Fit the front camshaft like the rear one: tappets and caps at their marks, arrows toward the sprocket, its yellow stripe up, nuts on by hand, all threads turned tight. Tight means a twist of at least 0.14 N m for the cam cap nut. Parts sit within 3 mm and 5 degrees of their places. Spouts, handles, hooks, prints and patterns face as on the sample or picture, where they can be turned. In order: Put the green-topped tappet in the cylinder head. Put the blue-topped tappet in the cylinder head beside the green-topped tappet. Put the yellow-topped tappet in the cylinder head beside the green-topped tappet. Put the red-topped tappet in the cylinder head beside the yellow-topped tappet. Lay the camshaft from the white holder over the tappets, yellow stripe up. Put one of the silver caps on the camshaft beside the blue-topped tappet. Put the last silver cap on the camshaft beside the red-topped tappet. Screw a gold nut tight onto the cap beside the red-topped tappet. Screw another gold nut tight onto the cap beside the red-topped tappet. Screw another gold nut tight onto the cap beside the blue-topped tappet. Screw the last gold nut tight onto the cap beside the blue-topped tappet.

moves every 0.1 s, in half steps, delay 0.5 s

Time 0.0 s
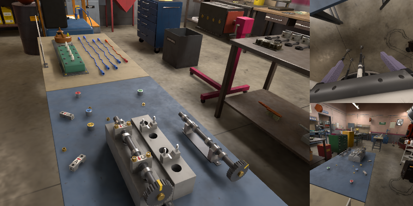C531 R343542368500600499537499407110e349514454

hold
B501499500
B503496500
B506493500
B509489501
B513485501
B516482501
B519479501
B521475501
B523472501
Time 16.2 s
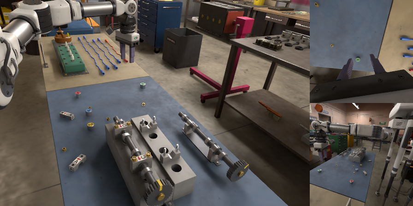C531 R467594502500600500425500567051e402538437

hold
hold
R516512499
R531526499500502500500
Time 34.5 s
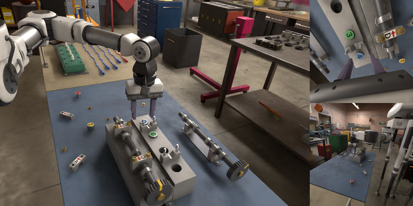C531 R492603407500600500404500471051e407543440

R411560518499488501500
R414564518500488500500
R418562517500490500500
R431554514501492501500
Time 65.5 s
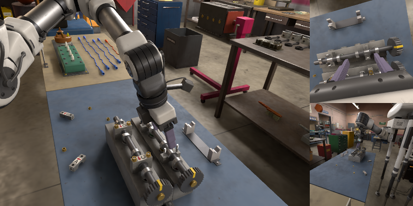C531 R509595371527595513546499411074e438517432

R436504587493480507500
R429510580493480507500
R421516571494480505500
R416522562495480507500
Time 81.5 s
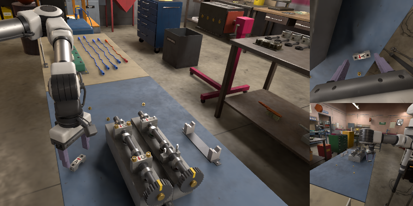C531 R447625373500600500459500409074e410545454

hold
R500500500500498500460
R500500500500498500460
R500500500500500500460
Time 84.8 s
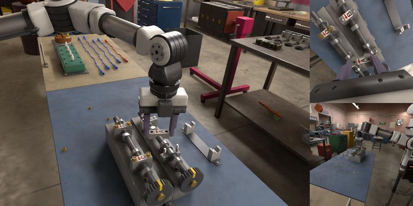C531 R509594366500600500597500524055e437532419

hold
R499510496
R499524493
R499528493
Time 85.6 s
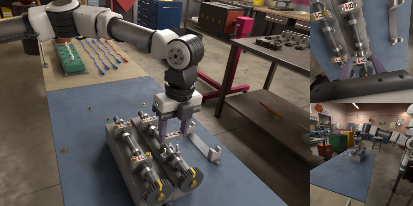C531 R515597365500600500590500543055e439534415

hold
R500500500
hold
R500502500
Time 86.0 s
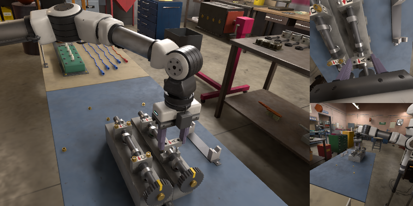C531 R515601364500600500590500543055e440536414

R500512500
R500524500
R500526500
R500520500
R500510500
hold
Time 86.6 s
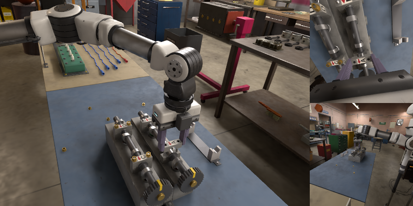C531 R515602364500600500590500543055e440537415

hold
R500502500500500500512
hold
hold
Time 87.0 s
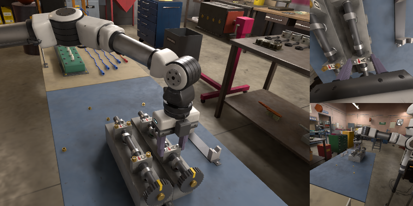C531 R515607364500600500590500543055e440539415

hold
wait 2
R499488501
R499468501
R485454516500492500500
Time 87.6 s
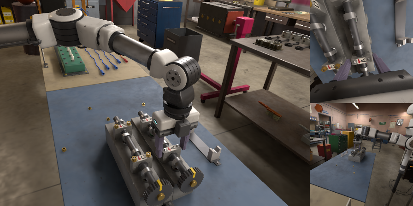C531 R515607364500600500590500543067e440539415

R464454543500482500500
R446464568500472500500
R435480580500466500500
R431490584500464500500
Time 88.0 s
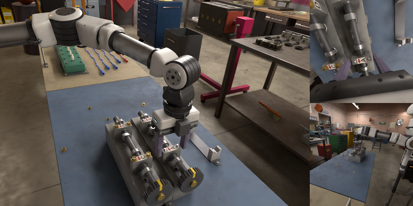C531 R515604365500600500590500543067e440537415

R428494587499464501500
R428496587499464501500
R428496587501464501500
R428498584501464501500
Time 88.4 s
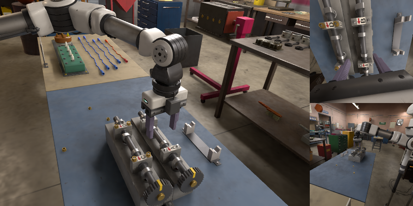C531 R505596377501600500580499560067e430530430

R429508583499464501500
R432522583499464501500
R435538580501466501500
R440554573501470501500
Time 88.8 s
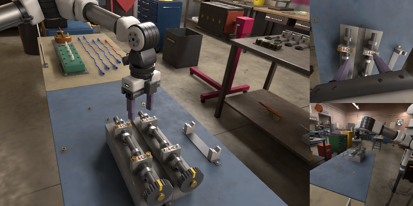C531 R489595397501600500561499579067e414526447

R444568567500472500500
R450576558500474500500
R458582552500478500500
R465572542500482500500
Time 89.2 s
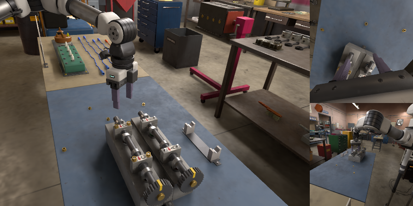C531 R474599415500600500538500593067e396524458

R476552530500488500500
R486530518500494500500
R494514505
hold
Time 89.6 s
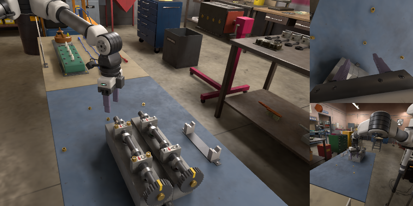C531 R464616428500600500519500598067e384530464

hold
hold
hold
R501516499500502500464
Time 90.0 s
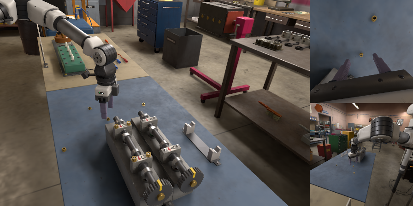C531 R460623432500600500513500599067e381534466

R501532499500504500500
R501536499
R500528500500502500500
R500514500
R500504500
hold
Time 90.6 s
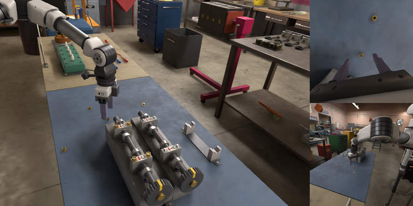C531 R460626432500600500514500599067e382536466

hold
hold
hold
R500500500500500500469
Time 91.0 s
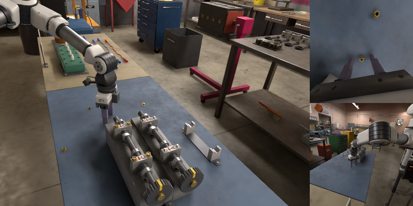C531 R460631432500600500516500599034e383538466

hold
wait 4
R500488500
R501468499500498500500
R512448486501488501500
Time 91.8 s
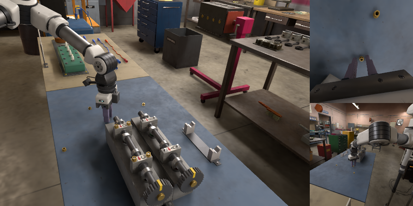C531 R460631432500600500516500599011e383538466

R531432466501470501500
R548424451500456500500
R552420445500450500500
R554422440500446500500
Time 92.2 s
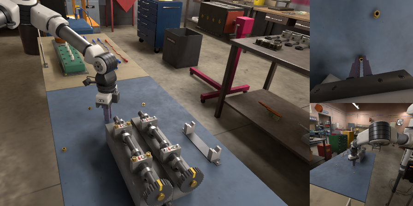C531 R460629432500600500516500599010e382536466

R558428436500442500500
R563440432500438500500
R567452428501434499500e569480451
R572466424501432499500e575506451
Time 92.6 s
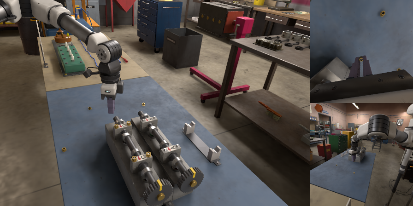C531 R468614424500600500491500600010e391528461

R573478423500430500500e576516447
R573490423500430500500e575510437
R573498423501428499500e573504429
R572502421501428499500
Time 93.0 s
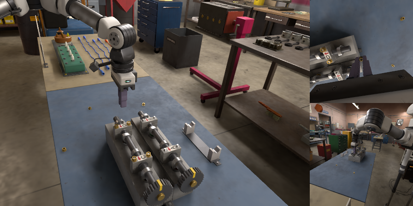C531 R480599410499600500449500586010e405521452

R572502421501428499500
R572502424500430497500
R570502426500432497500
R558502436501442499500
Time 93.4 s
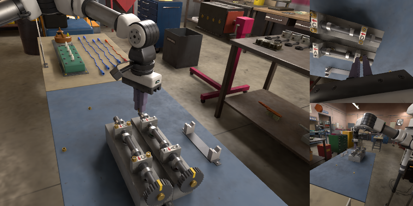C531 R496595393499600500412499548010e422523438

R542500454501458499500
R524500476499476499500
R510500491499490499500
hold
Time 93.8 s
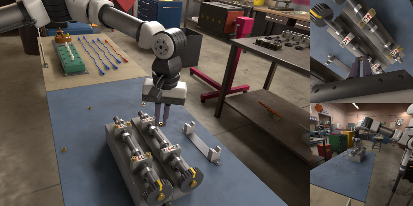C531 R512595376500600500400500497010e435526419

hold
hold
R500512500500502500500
R500524500
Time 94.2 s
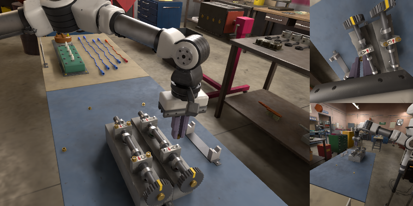C531 R519595367500600500405500470010e440528410

R500528500500502500500
R500524500
R500518500
R500512500
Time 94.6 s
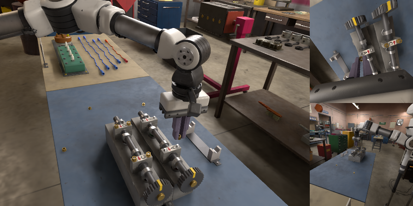C531 R520596367500600500405500470010e440529410

R500506500
hold
hold
R500504500500536500500
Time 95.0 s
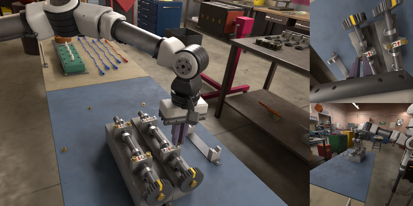C531 R520602367500600500404500471010e440531410

R500504500500572500500
R500504500500596500500
R500504500501606501500
R500504500501612501500
R500504500499612501500
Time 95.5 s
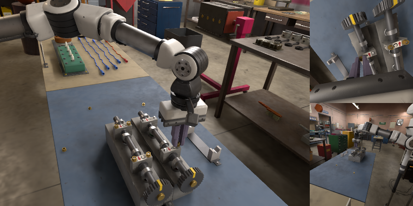C531 R520602367500600500404500474010e440532410

R500504500499612501500
R499504501500614500500
R499504501500614500500
R499504501500612503500
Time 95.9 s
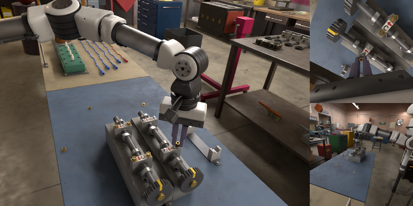C531 R520602367500600500410500544010e441534411

R499504501501612501500
R499504501501614501500
R499504501501614501500
R499504501501612501500
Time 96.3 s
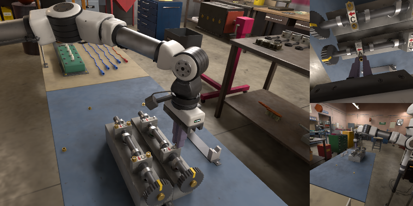C531 R520602367501600500473500596010e441536412

R499504501500612503500
R499504501501612501500
R499504501501612501500
R499504501500614503500
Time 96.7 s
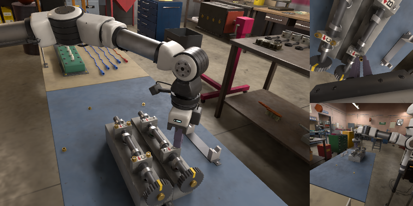C531 R520602367500600500553500585010e441538412

R500504503500614500500
R500504503501612501500
R501504501501612501500
R501504501500614500500
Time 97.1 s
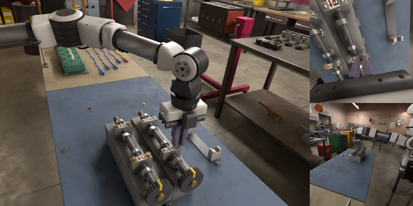C531 R520602367501600500598499518010e441540413

R501504501501614501500
R501504501501610501500
R501504501500602500500
R501504501500586500500
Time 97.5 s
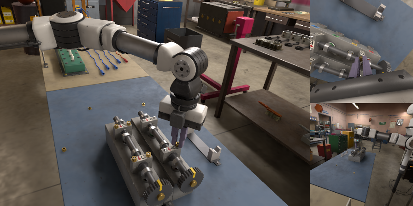C531 R519602367501600500579500439010e441541413

R501504501501552501500
hold
R500504500500504500500
hold
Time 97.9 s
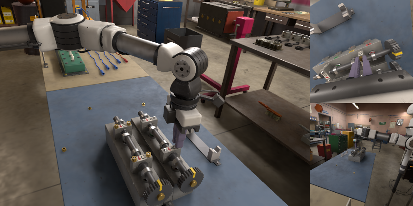C531 R519602367501600500509500400010e441542413

hold
R500504500500500500510
R500504500500500500508
hold
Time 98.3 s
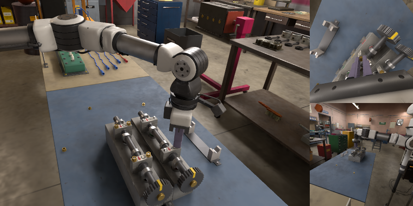C531 R519602367501600500478500403010e441542413

hold
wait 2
R500500500500494500500
R500500500500464500500
R500498500500432500500
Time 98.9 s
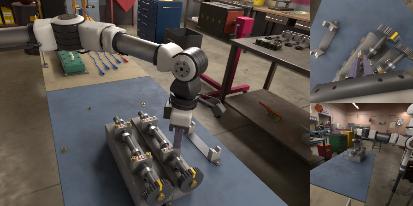C531 R519603367501600500477500403019e441543413

R500498500500408500500
R500500500500394500500
R500500500500390500500
R500498500500388500500
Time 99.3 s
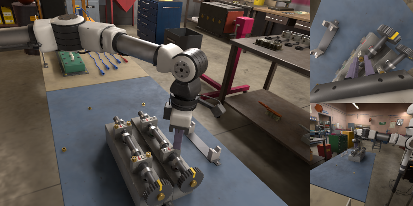C531 R519603367501600500483500402018e441542413

R500498500500388500500
R500500500500388500500
R500500500501388499500
R500498500501390499500
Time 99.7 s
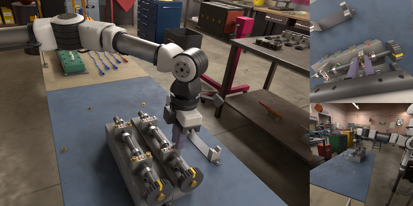C531 R519603367500600500551500414018e441542413

R500498500500390500500
R500500500500388500500
R500500500500388500500
R500500500501388499500
